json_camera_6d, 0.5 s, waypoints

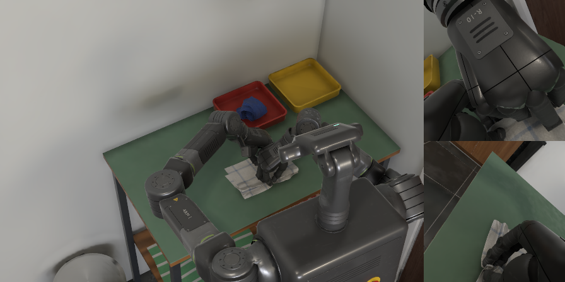R 173 114 1971, -2 62 78, -92 30 -26, 1, tips 15 37 123, 24 52 125, 6 54 125, -10 41 58, -21 41 53. L 143 60 2019, 3 68 73, -92 31 -25, 0, tips 16 -38 123, 23 -53 125, 5 -51 123, -10 -41 59, -21 -40 54. Base. Camera 1588, -1 -65 -76
{"right": {"position": [0.173, 0.114, 1.971], "rotation": [0.395, 0.724, -0.565, -0.919, 0.298, -0.260], "gripper": 0.001, "thumb": [0.015, 0.037, 0.123], "index": [0.024, 0.052, 0.125], "middle": [0.006, 0.054, 0.125], "ring": [-0.010, 0.041, 0.058], "little": [-0.021, 0.041, 0.053]}, "left": {"position": [0.143, 0.060, 2.019], "rotation": [0.394, 0.668, -0.632, -0.919, 0.308, -0.247], "gripper": 0.000, "thumb": [0.016, -0.038, 0.123], "index": [0.023, -0.053, 0.125], "middle": [0.005, -0.051, 0.123], "ring": [-0.010, -0.041, 0.059], "little": [-0.021, -0.040, 0.054]}, "base": [0.000, 0.000, 0.000]}

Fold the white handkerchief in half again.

{"right": {"position": [0.173, 0.093, 1.948], "rotation": [0.396, 0.723, -0.566, -0.918, 0.323, -0.230], "gripper": 0.000, "thumb": [0.017, 0.056, 0.116], "index": [0.021, 0.043, 0.121], "middle": [0.005, 0.043, 0.120], "ring": [-0.011, 0.043, 0.056], "little": [-0.021, 0.042, 0.051]}, "left": {"position": [0.142, 0.038, 1.995], "rotation": [0.393, 0.671, -0.629, -0.917, 0.333, -0.218], "gripper": 0.000, "thumb": [0.017, -0.056, 0.116], "index": [0.021, -0.042, 0.121], "middle": [0.005, -0.044, 0.120], "ring": [-0.010, -0.042, 0.056], "little": [-0.022, -0.042, 0.051]}, "base": [0.000, 0.000, 0.000]}
